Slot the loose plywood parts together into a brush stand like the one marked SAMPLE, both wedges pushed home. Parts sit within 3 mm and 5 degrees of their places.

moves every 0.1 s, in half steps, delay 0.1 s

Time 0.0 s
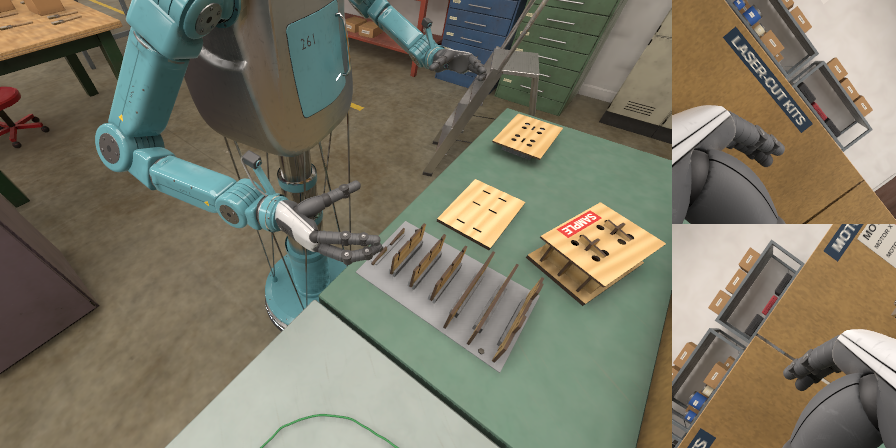C548 R512589339597484517518504402096t515488623i521606624m504606625e401592391 L579589460469489406405499532096t515512623i521394624m504394625e528574565

hold
L512508498505494496500t500494501i500506501m500506500
L527518493513484489500t500489501i500511501m500512500
L541530490523474481500t500489501i500512501m500512500
L548540487531470479500t500488500i500512500m500512500
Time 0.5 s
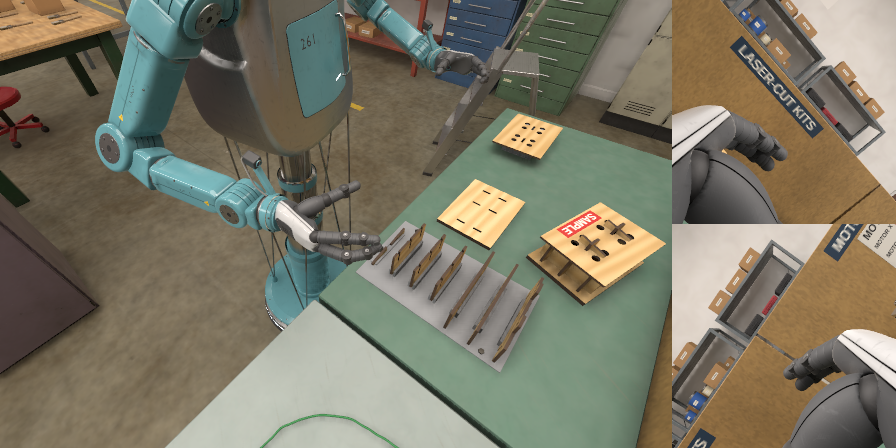C548 R512589339597484517518504402096t515488623i521606624m504606625e401592391 L582591459473494404404501527091t515506624i521401626m504400625e528576564

L550548486537472478500t500488500i500511500m500512500
L544554487544474480500t500488500i500511500m500512500
L536560487548480485500t500488500i500511500m500512500
L524562485549488489500t500489500i500511500m500512500
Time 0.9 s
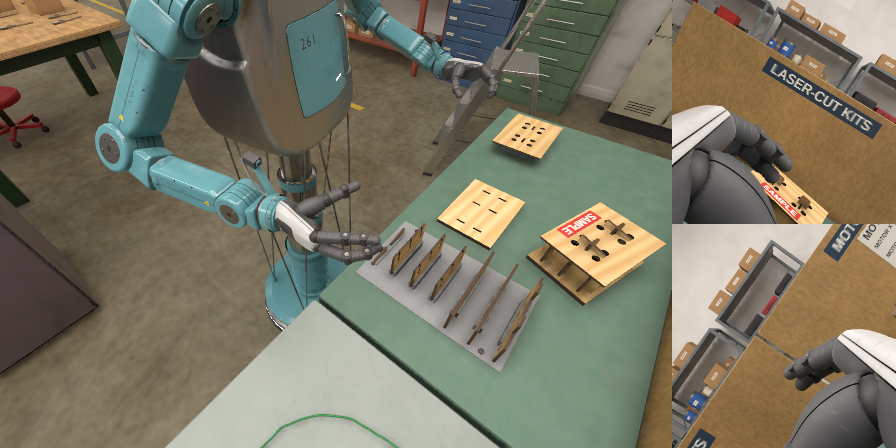C548 R512589339597484517518504402096t515488623i521606624m504606625e401592391 L593604456496527404401513508058t515490624i521417626m504417625e527582560

L514564485552496490500t500490500i500512500m500512500
L501564485552504492500t500491500i500513500m500512500
L488560485551514495500t500490500i500508500m500511500
L478556485550520497500t500490500i500507500m500505500
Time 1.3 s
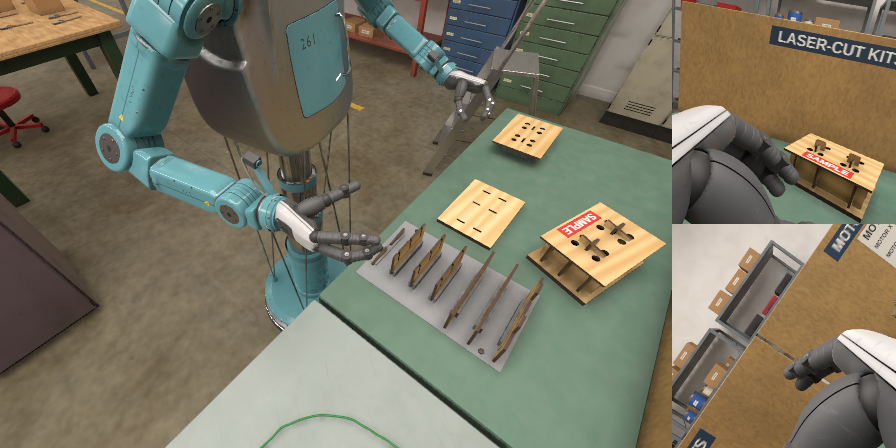C548 R512589339597484517518504402096t515488623i521606624m504606625e401593391 L596617454500556417402516511034t515479625i521430626m504430625e536580557

L467544484546526499500t500497499i500505499m500502499
L459526485542532500500t501486496i500513497m500506498
L454514484537538502500t500499500i500501500m500501500
L450506484532542501500t501490497i500505498m500503499
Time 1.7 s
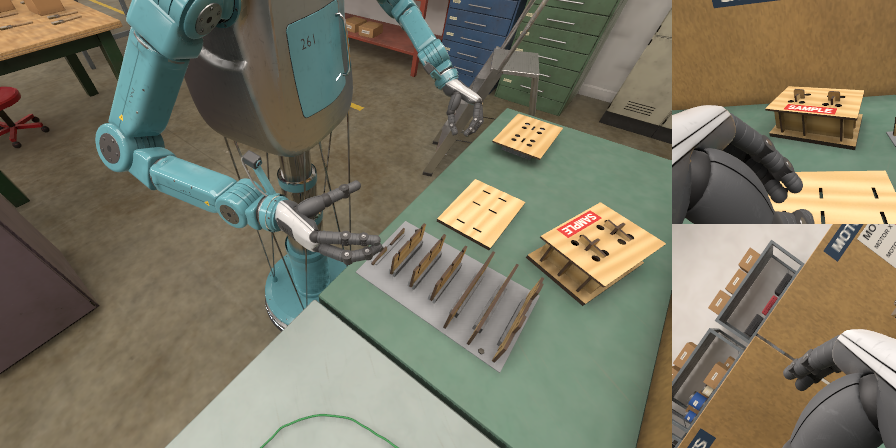C548 R512589339597484517518504402096t515488623i521606624m504606625e401593391 L588628451487582445407509536011t516466623i521443624m504439624e550572554

L450516486528542501500t499504502i500494501m500498501
L456534490522538501500
L469534492513526502500
L488518496504512501500e512496487
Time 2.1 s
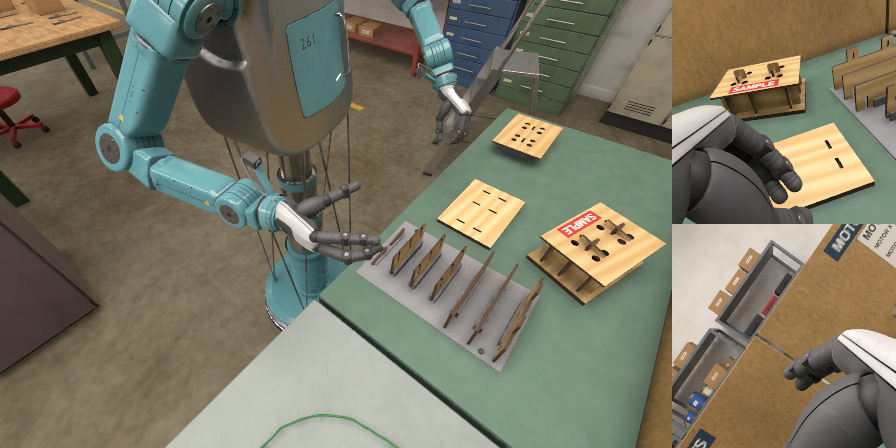C548 R512589339597484517518504402096t515488623i521606624m504606625e401593391 L577633449474590466421500561015t515468624i521438625m504438625e558567549

L497504499e507494495
hold
hold
B501496500
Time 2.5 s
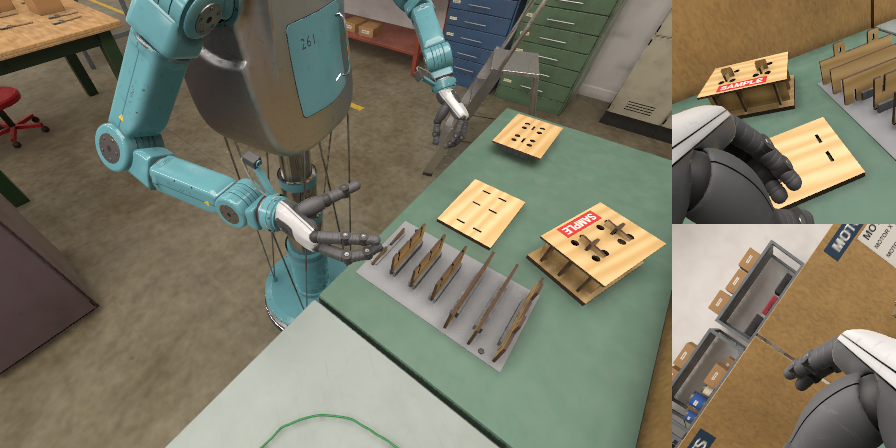C548 R512589339597484517518504402096t515488623i521606624m504606625e401592391 L577634449473591468423499564017t515469625i521437625m504437625e559566548

B502487499
B504474497
B506462496
B508452496
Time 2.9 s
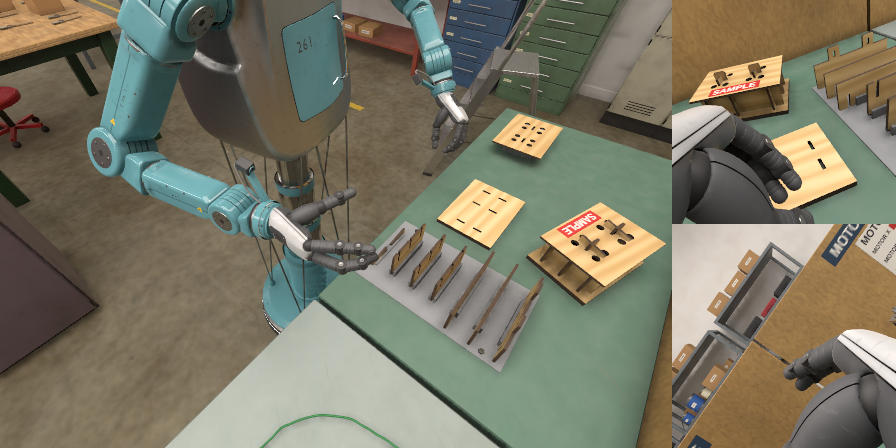C548 R509589332597484517518504402096t515488623i521606624m504606625e398592386 L574634442472590468423499564017t515469625i521437625m504437625e558566542

B510445495
B511440495
B510439495
B510440495
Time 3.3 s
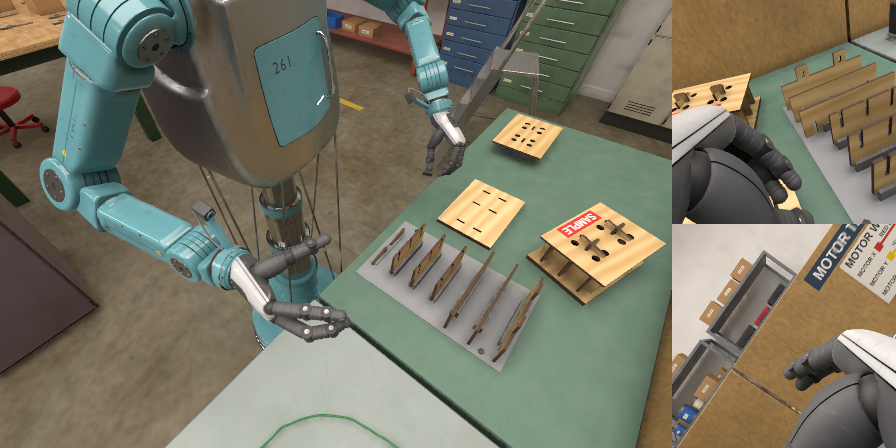C548 R499589307598484515516504401096t515488623i521606624m504606625e389592365 L565634416472591468424499565017t515469625i521437625m504437625e551566519

B509444494
B508452495
B507461496
B505472498
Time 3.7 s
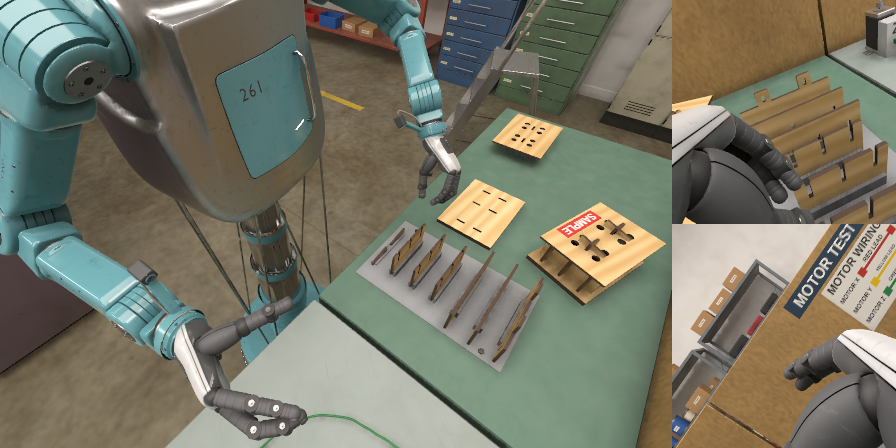C548 R488589284598484514515504401096t515488623i521606624m504606625e379592343 L556634392472591469425499566017t515469625i521437625m504437625e543566494

B503485499
hold
hold
hold
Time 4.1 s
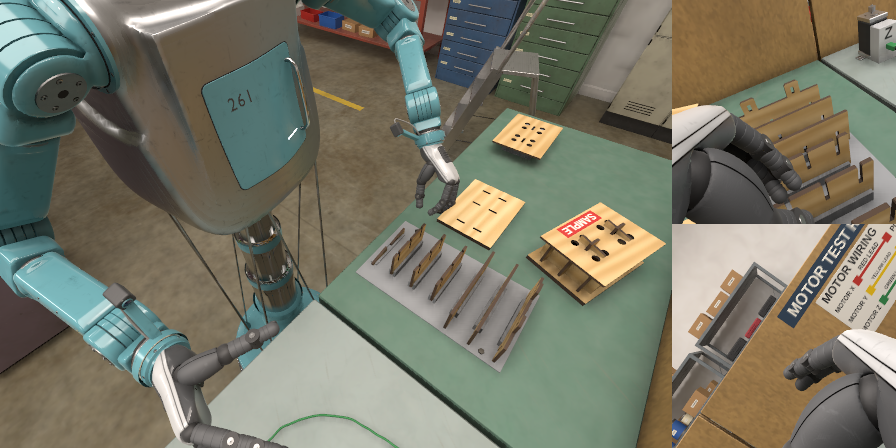C548 R485589278598484514515504401096t515488623i521606624m504606625e376592335 L554634386471591469425499567017t515469625i521437625m504437625e540566486

hold
hold
hold
hold
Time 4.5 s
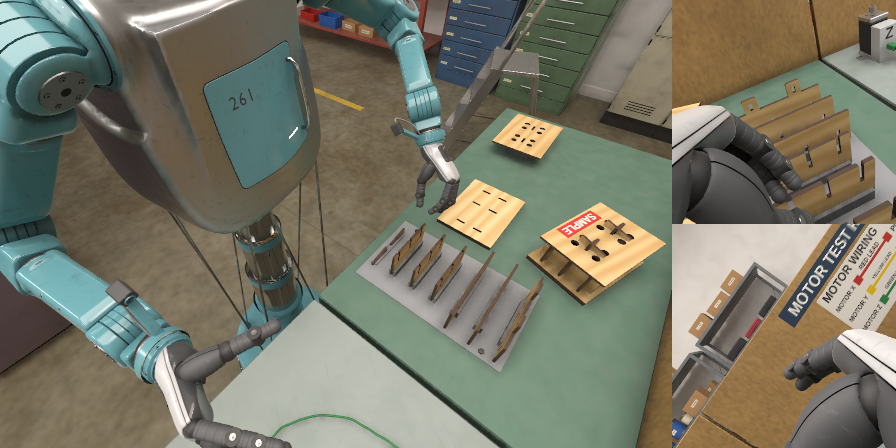C548 R485589279598484514514504401096t515488623i521606624m504606625e376592336 L554634386471591469425499567017t515469625i521437625m504437625e541566486

hold
hold
hold
L498500501501498497500
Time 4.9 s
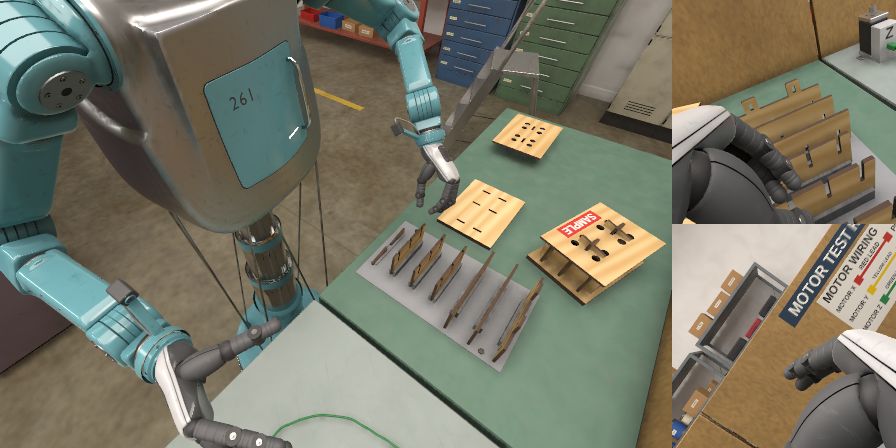C548 R485589279598484514515504401096t515488623i521606624m504606625e376592336 L554634386471591469425499567017t515469625i521437625m504437625e540566486

L498500501
L497500499503498497500
L497504497506500498500
L497530499
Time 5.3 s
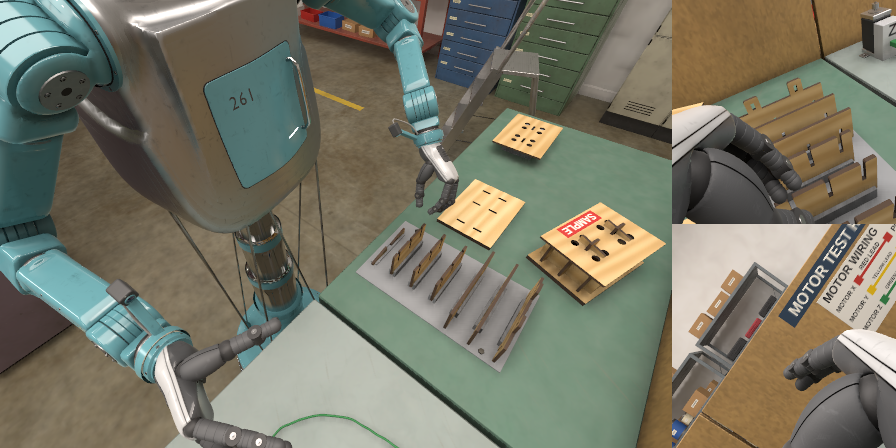C548 R485589279598484514515504401096t515488623i521606624m504606625e376592336 L554634386474592470425500566017t515469625i521437625m504437625e540567486

L500558500
L500562500
L500544500
L500522500
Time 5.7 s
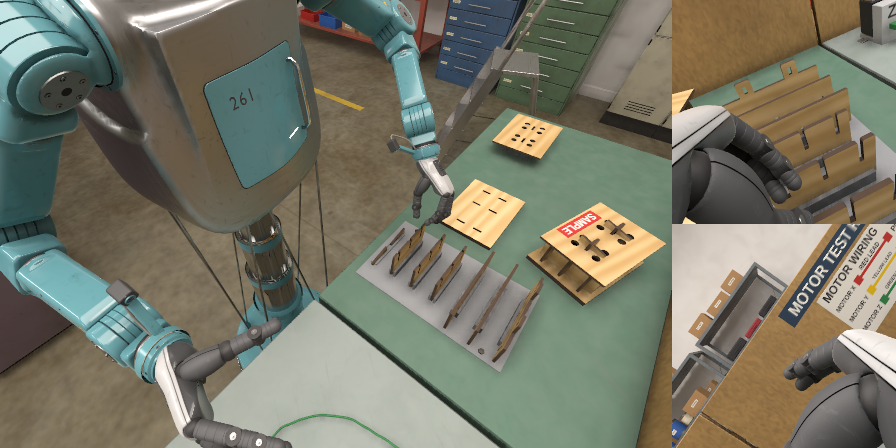C548 R486589279598484514514504401096t515488623i521606624m504606625e376592336 L554644386473592471425499566017t515469625i521437625m504437625e539571483

L500508500
hold
hold
L497508499
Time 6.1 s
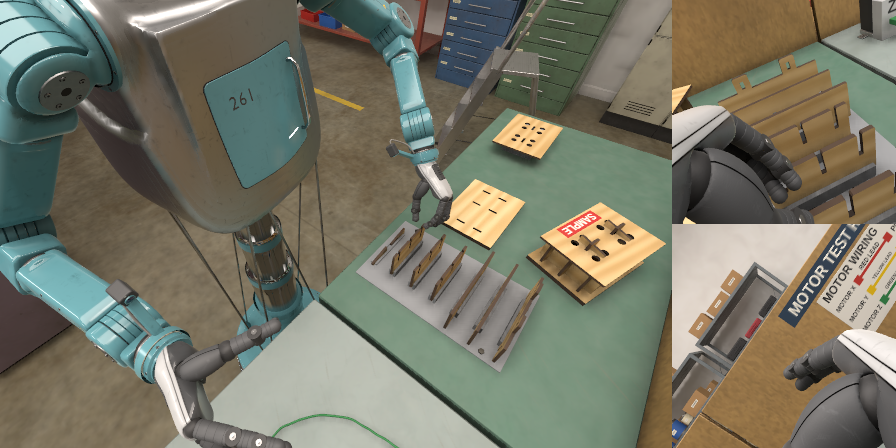C548 R485589279598484514515504401096t515488623i521606624m504606625e376592336 L554647386473592471425499566017t515469625i521437625m504437625e538573483

L494518496
L491526493499502498500
L490530491
L490532491
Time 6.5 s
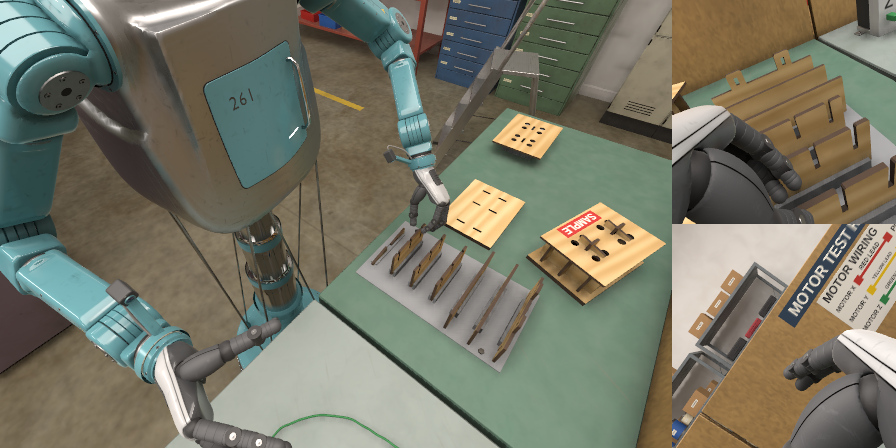C548 R485589279598484514515504401096t515488623i521606624m504606625e376592336 L552651385474592471425499566017t515469625i521437625m504437625e537575481

L490530491
L493524492
L495520493
L497512497
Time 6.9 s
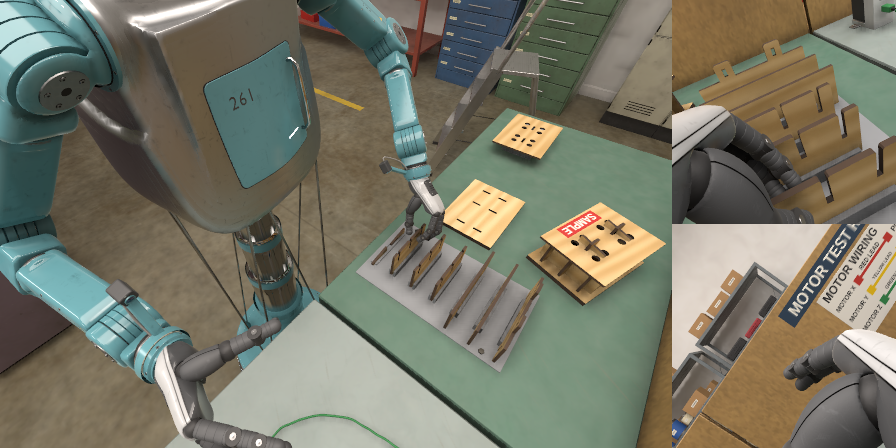C548 R485589279598484514514504401096t515488623i521606624m504606625e376592336 L550656384474592471425499567017t515469625i521437625m504437625e535580479

hold
L500500500
Lt500496500i500502500m500503500
Lt500494500i500504500m500505500
Lt500494500m500505500
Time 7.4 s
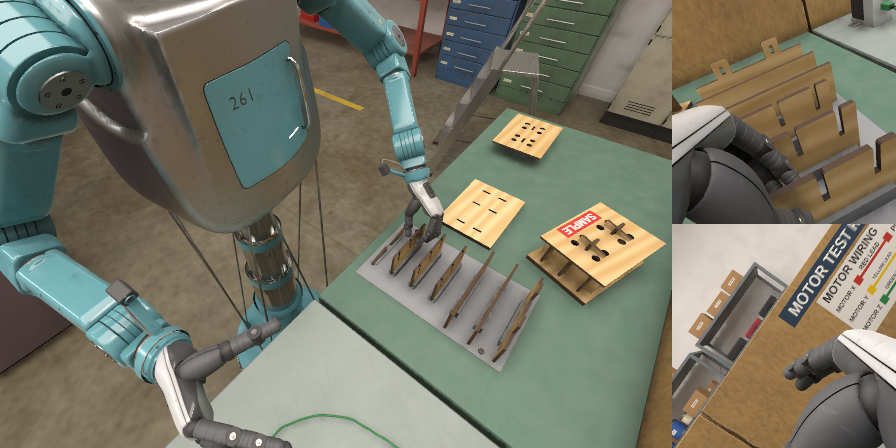C548 R485589279598484514515504401096t515488623i521606624m504606625e376592336 L550658383474592471425500566016t515469625i521438625m504438625e534581478

Lt500494500i500504500m500505500
Lt500495500i500504500m500505500
Lt500495500i500504500m500505500
Lt500500499i500505500m500500499
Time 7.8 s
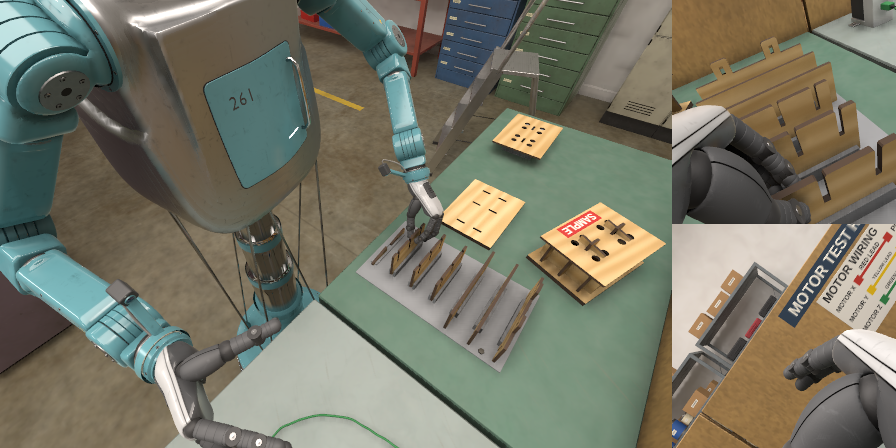C548 R485589279598484514515504401096t515488623i521606624m504606625e376592336 L550657383474592471425500566004t515462625i521442625m504443626e534581478

Lt500496499i500501500m500502499
Lt501489496i500503498m500504498
Lt502483495i499506497m500506498
Lt502481493i499510496m500507497
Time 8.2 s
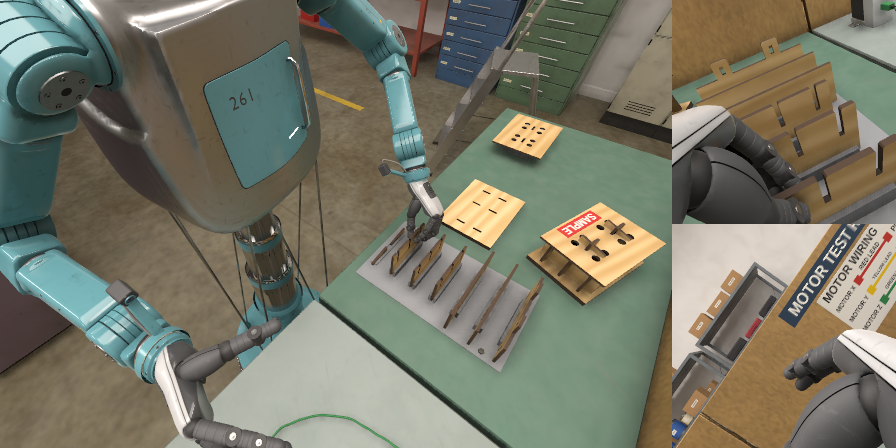C548 R485589279598484514515504401096t515488623i521606624m504606625e376592336 L550657383474592471425500567003t515462625i521444626m504444626e534581478

Lt502483494
hold
hold
L500488500
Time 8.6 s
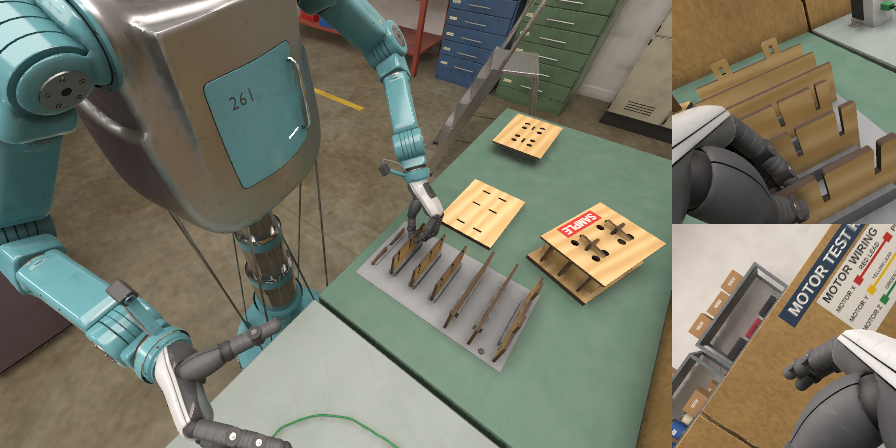C548 R485589279598484514515504401096t515488623i521606624m504606625e376592336 L550657383474592471425500567001t515460625i521444625m503444626e534581478

L500474500
L500448500
L500422500e521460522
L500396500e527446524
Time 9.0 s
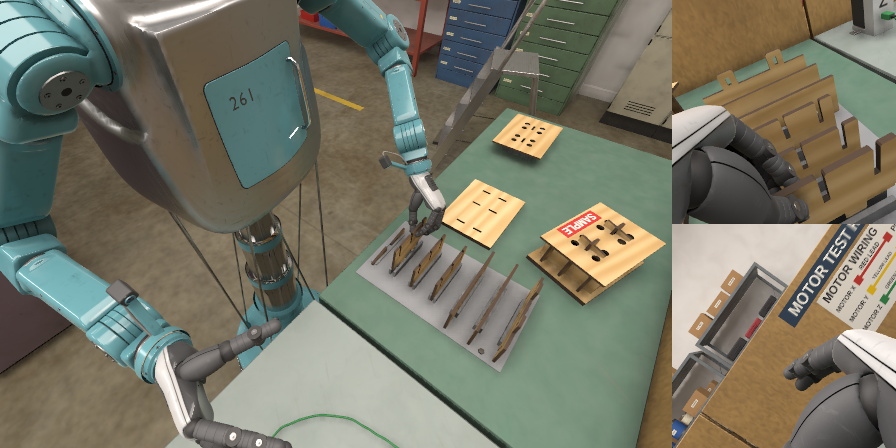C548 R486589279598484514515504401096t515488623i521606624m504606625e376592336 L550650383474592471425500566001t515460625i521444625m503444626e536578480

L503384503501498502500e526442526
L518396512501488502500e516450528
L536422526503474501500e507460528
L565456543503456501500
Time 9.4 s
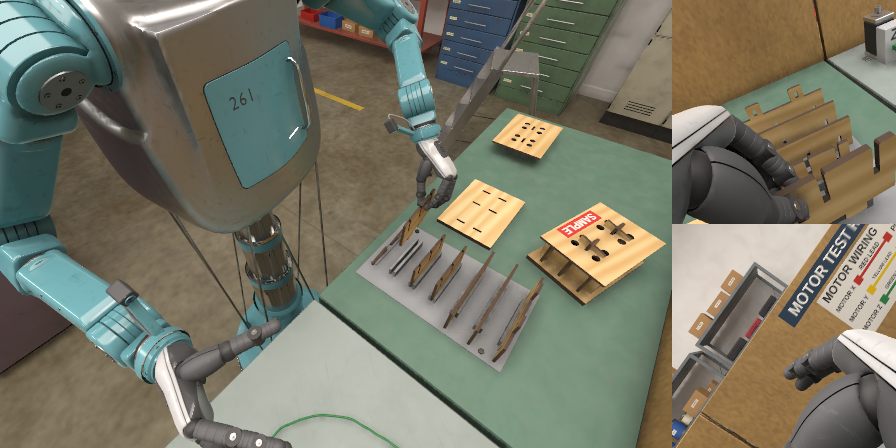C548 R485589279598484514515504401096t515488623i521606624m504606625e376592336 L553628385476592470421499561001t515460625i521444625m503444626e540567485

L586484560503442501500
L596498569501434504500
L596500574500434506500
L589500579497434508500
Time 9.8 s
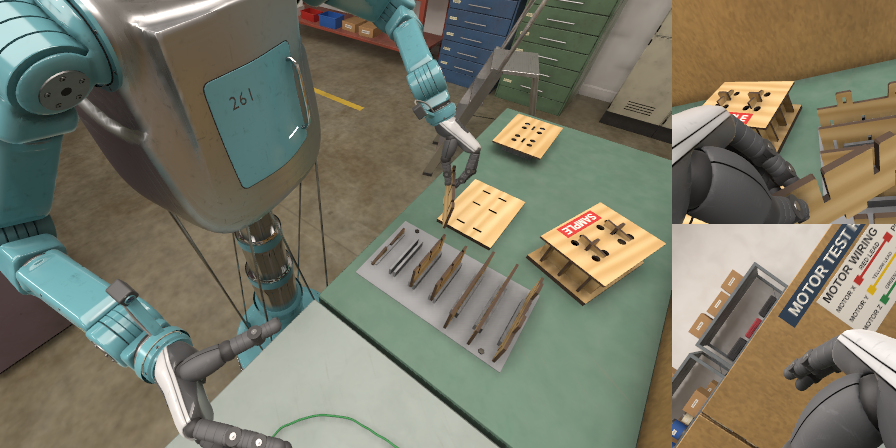C548 R485589279598484514515504401096t515488623i521606624m504606625e376592336 L571624398488592463403496524001t515460625i521444625m503444626e538563491

L585500585496434510500
L582500588493436514500e498476516
L584502592492438518500t501483494m501507497e501472514
L586502593489440522500
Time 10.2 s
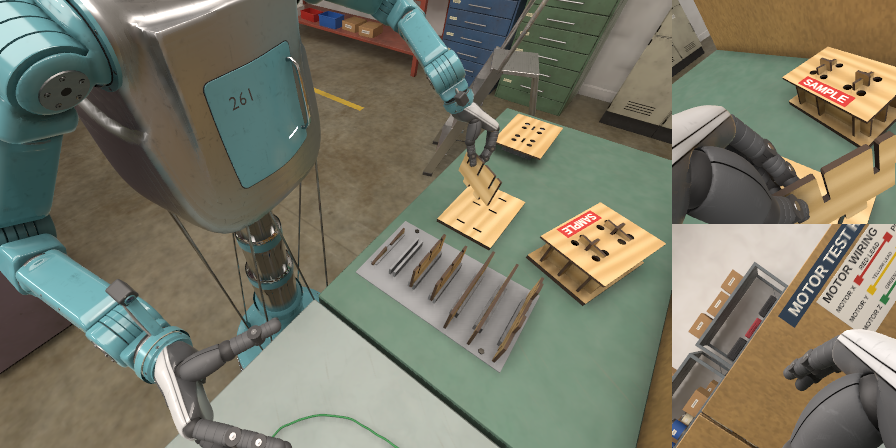C548 R485589279598484514515504401096t515488623i521606624m504606625e376592335 L589624416498590456404487477001t515460625i521444625m503444626e537559495

L591500589488444524500
L597500586488450524500
L594506581490454523500
L580526565491464521500
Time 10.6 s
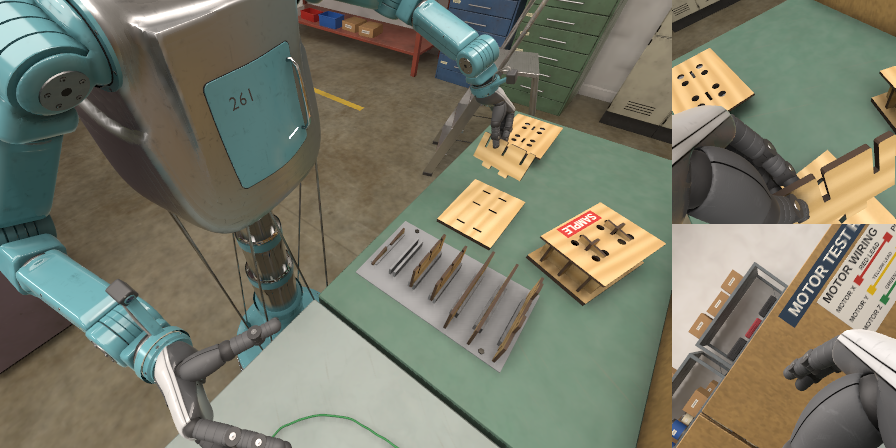C548 R485589279598484514515504401096t515488623i521606624m504606625e376592336 L609624434501586448424467444001t515460625i521444625m504444626e538556495

L560552547494474517500
L532588526499486509500
L512610508
L498604501
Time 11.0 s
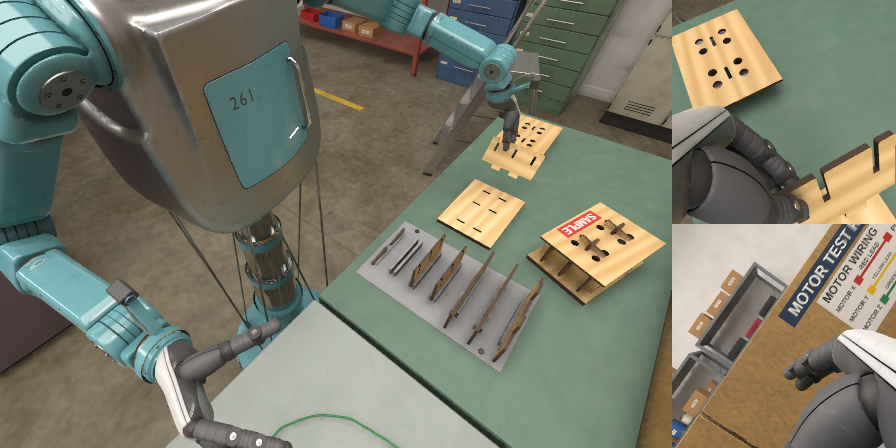C548 R486589279598484514514504401096t515488623i521606624m504606625e376593336 L620634443501583445438457434001t515460625i521444625m504444626e542563487

L497580499
L497552499
L499530498
L500514500
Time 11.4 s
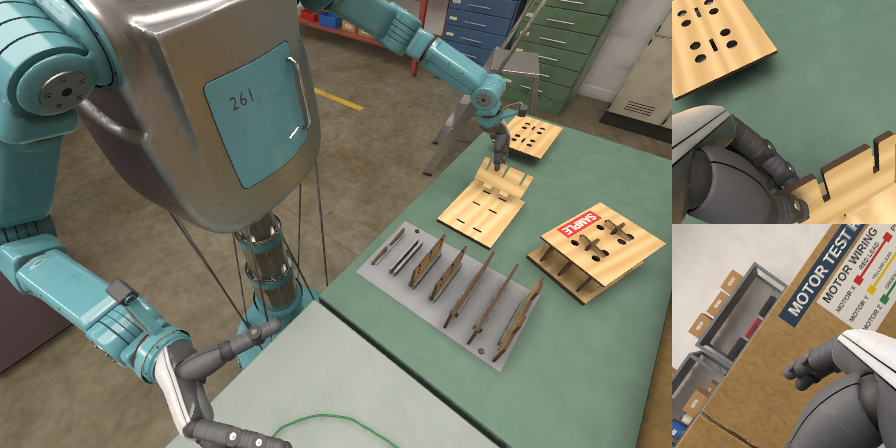C548 R486589279598484514514504401096t515488623i521606624m504606625e376593336 L620652443501584445438458434001t515460625i521444625m504444626e542571479

hold
hold
hold
L500502500
L502504499501500497500t500484494i499511496
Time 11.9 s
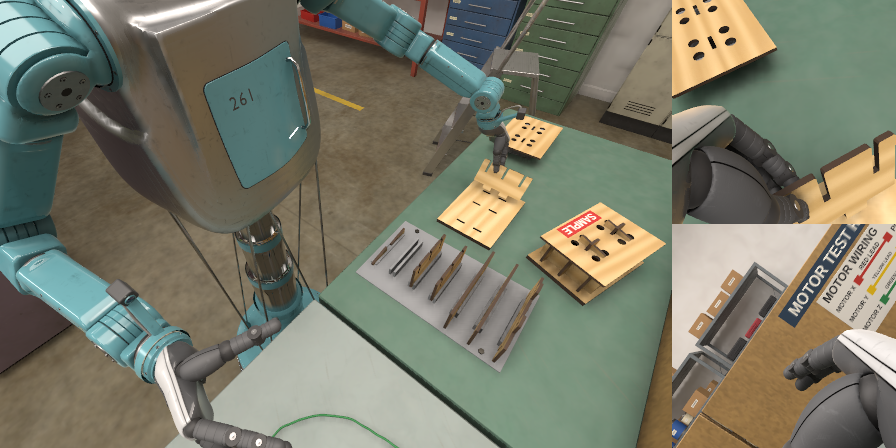C548 R485589279598484514515504401096t515488623i521606624m504606625e376593336 L620654443501584446437458434001t515460625i521444625m504444626e542572478

L502508499500502496500
L503510501500502496500
L503510501
L504508500501500497500
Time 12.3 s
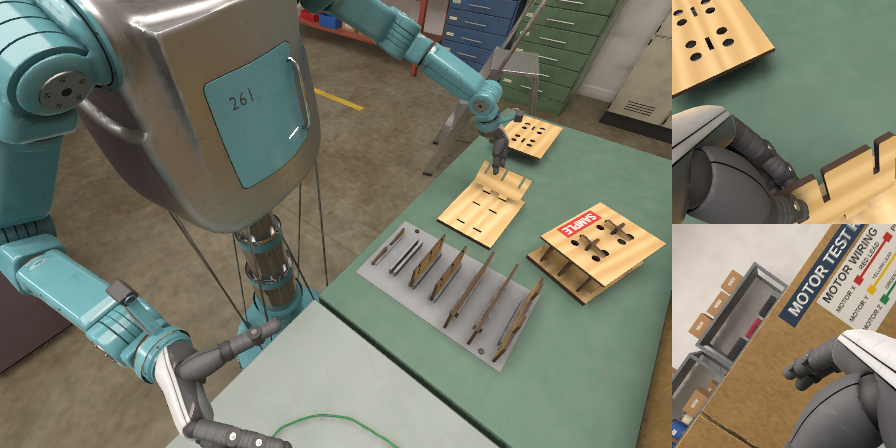C548 R485589279598484514515504401096t515488623i521606624m504606625e376593336 L620655443503584446436460434001t515460625i521444625m504444626e541573477

L502506499
L500506500
L500506500
L503504503
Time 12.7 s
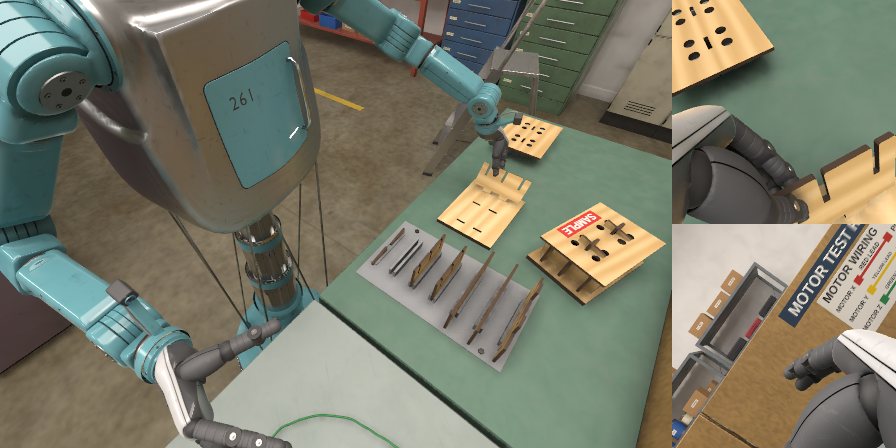C548 R485589279598484514515504401096t515488623i521606624m504606625e376593336 L620657443504584447436461434001t515460625i521444625m504444626e541574476

L503502501503502497500
L497500499508502493500e499494509
L493498494513500489500
L492496490514500486500
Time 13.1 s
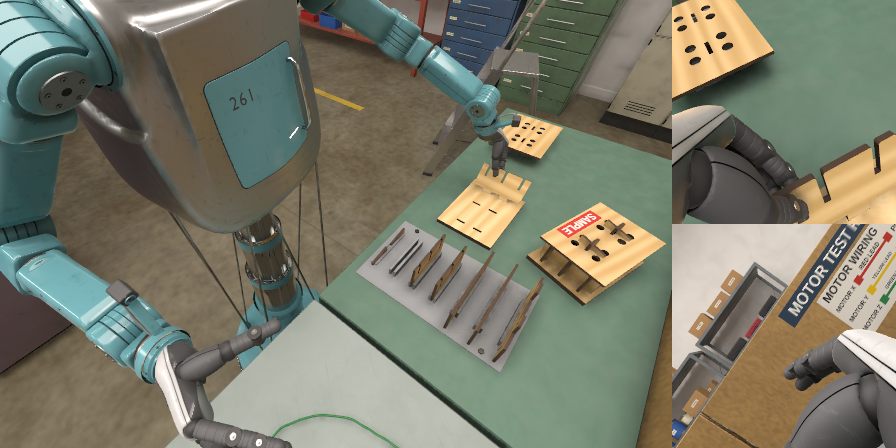C548 R485589279598484514515504401096t515488623i521606624m504606625e376593336 L621657443506586450434466433001t515460625i521444625m504444626e541574476

L490496491514500486500
L490496491515500488500
L489498489515500488500
L491500488514500486500
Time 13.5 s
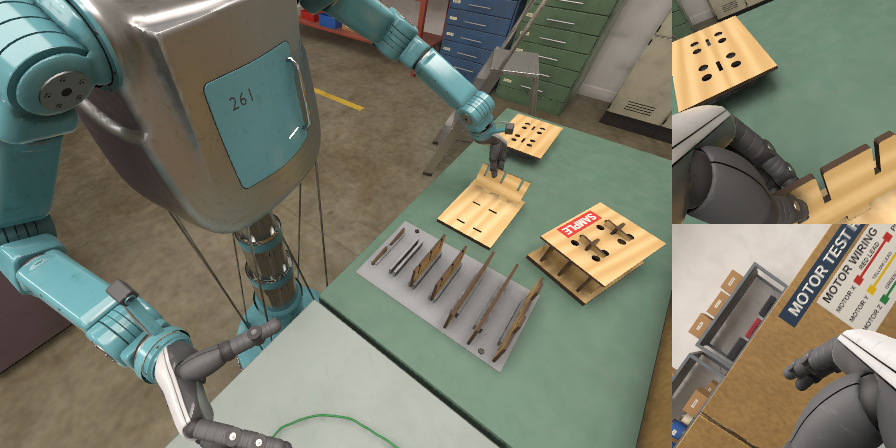C548 R485589279598484514515504401096t515488623i521606624m504606625e376593336 L619656441515590459431480430001t515460625i521444625m504444626e540574478

L491500488514500486500
L490500491515500488500
L492502490513500489500
L492504490509500490500
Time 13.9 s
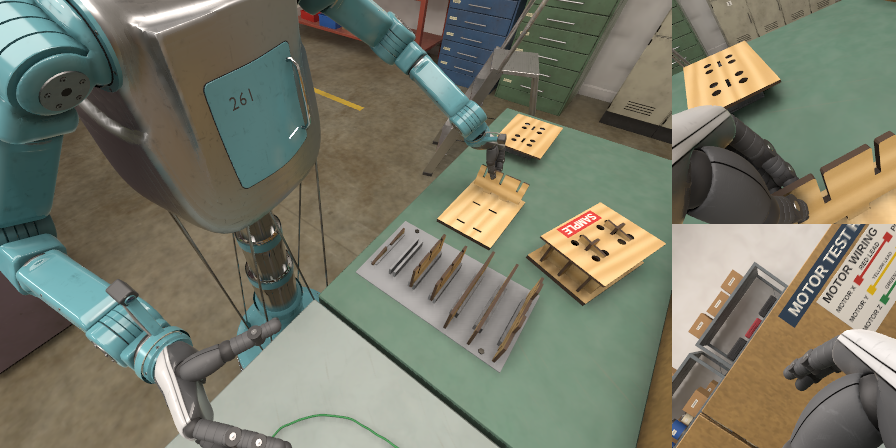C548 R485589279598484514515504401096t515488623i521606624m504606625e376593336 L617656440524592468430494429001t515460625i521444625m504444626e538576478

L493504492508500493500
L496504495507500495500
L498504494505500496500
hold
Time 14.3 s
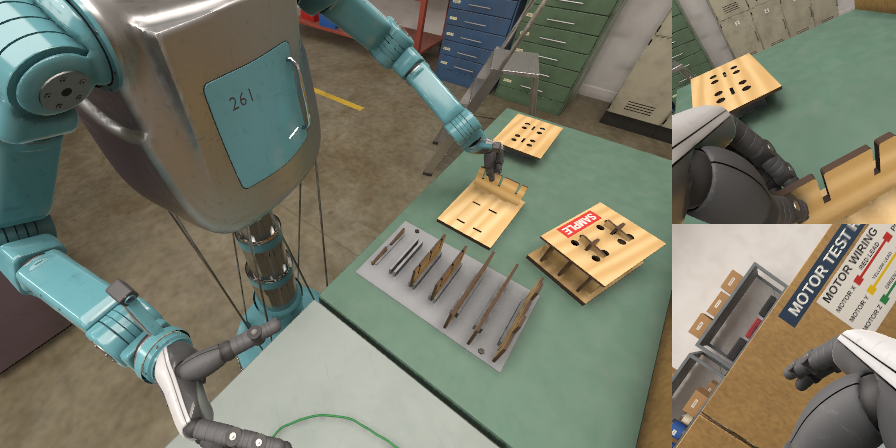C548 R485589279598484514515504401096t515488623i521606624m504606625e376593336 L616657438528592473429501429001t515460625i521444625m504444626e538579476

L498500501
hold
hold
hold
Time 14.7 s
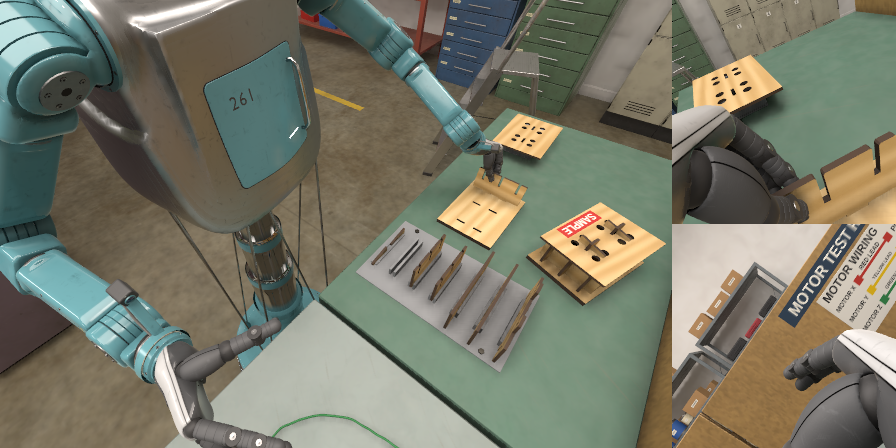C548 R485589279598484514515504401096t515488623i521606624m504606625e376593336 L616657438529592474430502429001t515460625i521444625m504444626e537579476

L500502500
L500504500
L500506500
L500506500t500488496i500508497m501505498
Lt500496499i500503499m500502499
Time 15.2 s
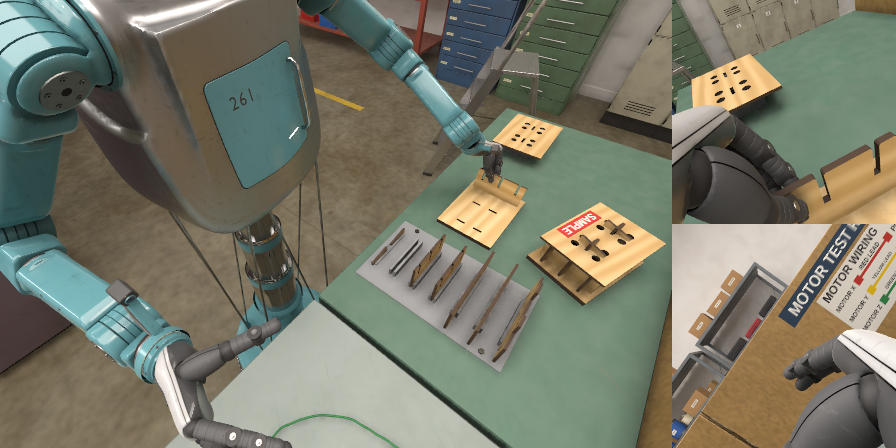C548 R485589279598484514515504401096t515488623i521606624m504606625e376593336 L616658438529592474430502429001t515460625i521444625m504444626e537579476

Lt500501500i500499500m500499500
Lt500501500
Lt500501500i500498500m500498500
Lt500502500i500497500m500497500
Lt500506500i500494500m500495500
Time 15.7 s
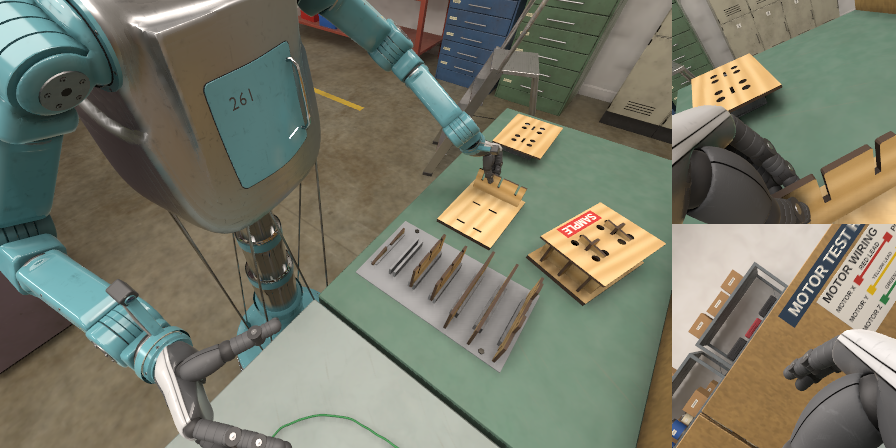C548 R485589279598484514515504401096t515488623i521606624m504606625e376593336 L616659438529592474430502429005t515462625i521442626m504443626e537580475

Lt500507499i500494499m500495499
Li500497500
hold
hold
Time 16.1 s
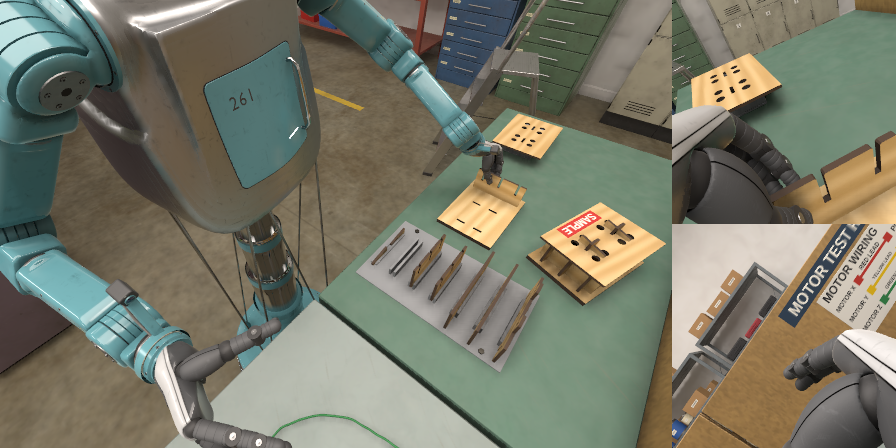C548 R485589279598484514515504401096t515488623i521606624m504606625e376593336 L616659438529592474430502429015t515468625i521437625m504438625e537580475

Li500501500
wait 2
L497486503
L492468507
L493436509e506462543
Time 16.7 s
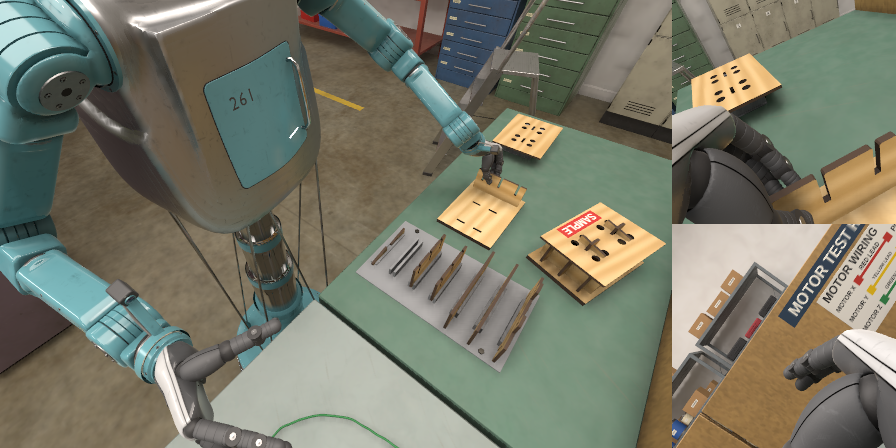C548 R486589279598484514514504401096t515488623i521606624m504606625e376593336 L616658438529592474430502429017t515469624i521437625m504437625e537579476

L493408503500502500500e510448548
L496400489501510502500e511446543
L495414470502524506500e512454530
L488450442504544509500e511470513
